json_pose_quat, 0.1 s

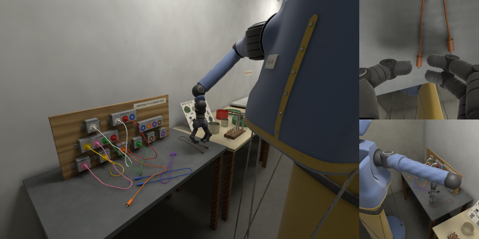R 211 -626 73, -2 6 -100, -95 -32 0, 22, tips 0 -23 158, 15 21 160, -15 21 160. Base. Camera 501 461 610, -13 -94 -31, -99 13 0
{"arm": {"position": [0.211, -0.626, 0.073], "rotation": [0.017, -0.813, 0.581, 0.026], "gripper": 0.022, "thumb": [0.000, -0.023, 0.158], "index": [0.015, 0.021, 0.160], "middle": [-0.015, 0.021, 0.160]}, "base": [0.000, 0.000, 0.000]}

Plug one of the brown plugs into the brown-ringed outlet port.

{"arm": {"position": [0.210, -0.626, 0.042], "rotation": [0.018, -0.810, 0.586, 0.026]}}
